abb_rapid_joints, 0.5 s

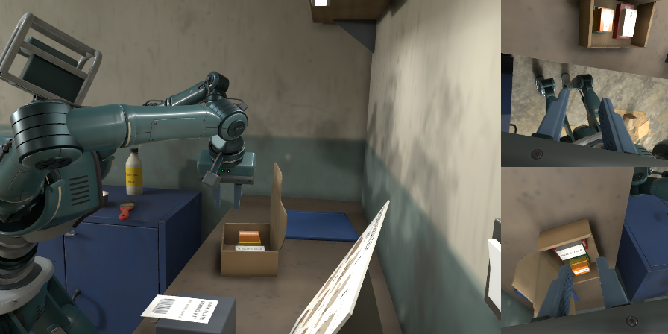R joints 134 49 -123 92 -39 73 -52, 477 -191 1111, 3 50 -87, -99 11 3, 30. L joints 122 54 -93 89 -50 97 -148, 442 225 1172, -2 -44 -90, -19 -88 44, 36. Torso joints 359. Base. Camera 461 -1090 1352, 7 98 -18, 100 -6 3
T_ROB_R: MoveAbsJ [133.7,48.7,-123.4,91.6,-38.8,73.3,-52.0], vmax, fine, tool0;
T_ROB_R: g_MoveTo 29.9;
T_ROB_L: MoveAbsJ [121.8,54.3,-93.2,88.8,-49.7,96.6,-148.2], vmax, fine, tool0;
T_ROB_L: g_MoveTo 35.9;
Set_torso [358.6];
Set_base [0.0,0.0,0.0];

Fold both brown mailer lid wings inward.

T_ROB_R: MoveAbsJ [124.7,45.4,-124.6,75.1,-16.9,75.6,-20.4], vmax, fine, tool0;
T_ROB_L: MoveAbsJ [118.0,48.1,-97.8,77.8,-47.1,93.3,-127.2], vmax, fine, tool0;
Set_base [0.0,-0.2,0.0];
